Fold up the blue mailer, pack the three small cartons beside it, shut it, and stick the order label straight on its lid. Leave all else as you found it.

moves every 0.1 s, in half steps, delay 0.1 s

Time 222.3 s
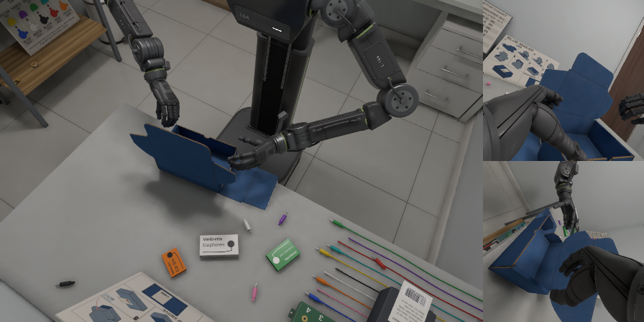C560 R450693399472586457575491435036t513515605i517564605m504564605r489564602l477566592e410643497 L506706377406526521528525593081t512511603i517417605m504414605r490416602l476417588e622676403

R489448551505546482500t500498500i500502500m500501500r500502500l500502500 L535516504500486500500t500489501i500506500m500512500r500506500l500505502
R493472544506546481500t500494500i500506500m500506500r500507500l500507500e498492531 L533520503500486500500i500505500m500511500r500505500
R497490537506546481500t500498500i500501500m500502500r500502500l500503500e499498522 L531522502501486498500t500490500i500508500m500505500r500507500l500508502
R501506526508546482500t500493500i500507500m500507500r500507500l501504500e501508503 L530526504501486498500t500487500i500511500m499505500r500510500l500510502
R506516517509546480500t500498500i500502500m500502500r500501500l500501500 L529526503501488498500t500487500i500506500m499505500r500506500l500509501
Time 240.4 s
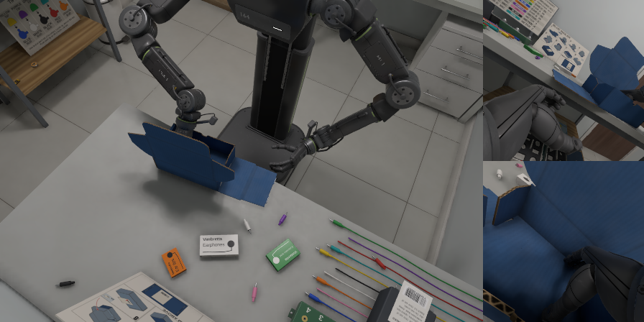C560 R463732385498600498459497409081t513492603i518589604m503590605r489591602l477587586e428667464 L538742393403521513515505599063t513499604i518423605m503423605r490423602l477422590e629679415

L478502474
L461504455502500501500
L451504442
Rt501502500 L452490443500500500500
L469456457498500499500
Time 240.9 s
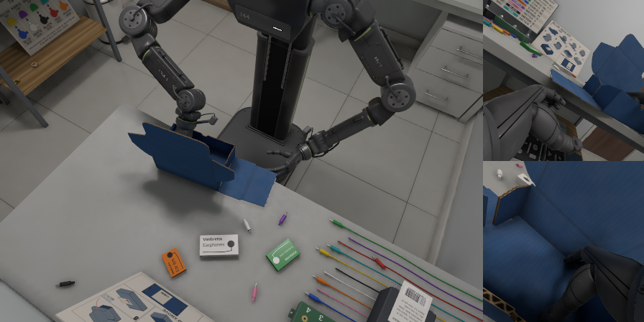C560 R463732385498600498460497409081t513492602i518589604m503590605r489591602l477587586e428667464 L531742385403520514515505599063t513499604i518423605m503423605r490423602l477422590e625682413

L486428471493502496500
Rm503482502 L495412481483504490500
L493414484471504486500
L490430485462504483500e520460486
L487450486457504482500
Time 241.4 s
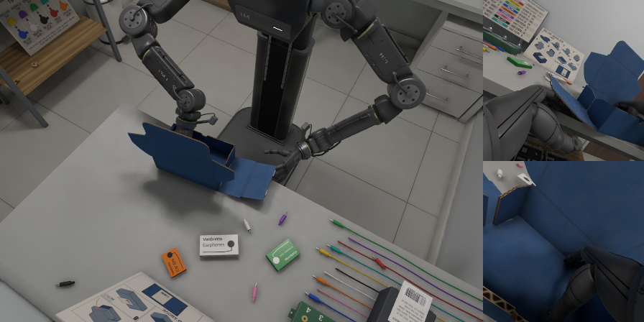C560 R463732385498600498460497409081t513492602i518589604m503590605r489591602l477587586e428667465 L529728380405528512517516597063t513499604i517423605m503423605r490423602l477422591e630674410

L486464488455504481500
L486472488454504480500i500499500
L484474488454504480500
L482474487454506480500
L482474487455508481500i501498500
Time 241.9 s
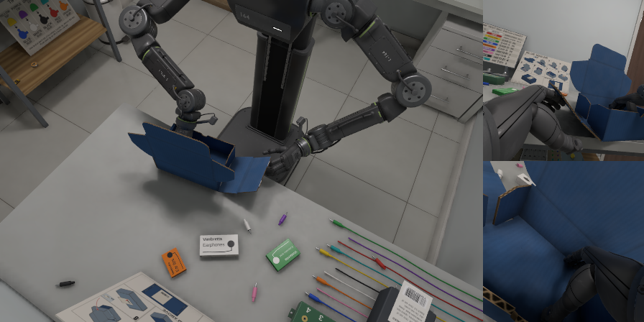C560 R463732385498600498460497409081t513492602i518589604m503590605r489591602l477587586e428667465 L527722378410544503524542587063t513499604i517424605m503423605r490423602l477422591e630672409

Rm504481502 L480476486455510481500
L480476486454512483500
L478478485456514484500
L478478485457518487500
L476480486458520485500i501498499
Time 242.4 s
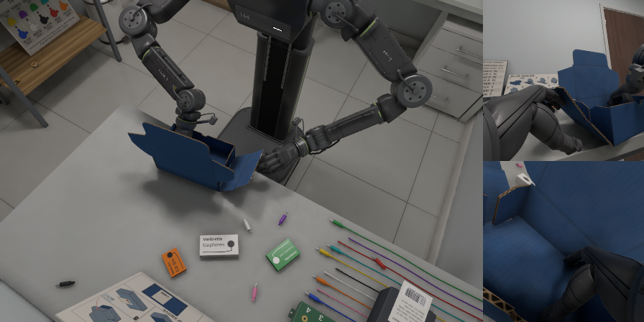C560 R463732385498600498459497409081t513492602i518589604m504590605r489591602l477587586e428667465 L523718375416554496537563569063t513499604i518424606m503423605r490423602l477422591e629671407

L474480485458522485500
L474480485460524486500
Rm503481503 L472480484461528487500i500497500
L470478485464530486500
L470480485465532485500
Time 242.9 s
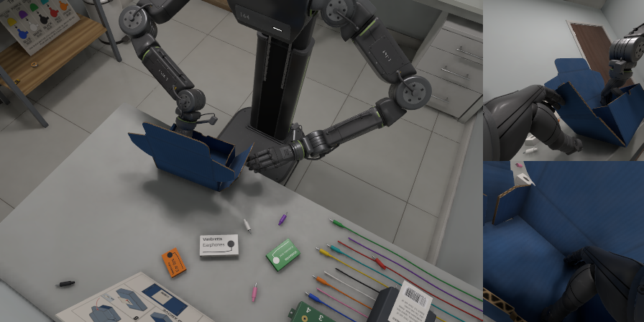C560 R463732385498600498459497409081t513492602i518589604m504590605r489591602l477587586e428667465 L518714372420560494553574541064t513499604i518422605m503423605r490423602l477422590e626669402

L468480484467532486500
L467480486471534483500i500499500
L464480486473536482500
L463482488477538480500
L458482492478540478500r500499500l500499500
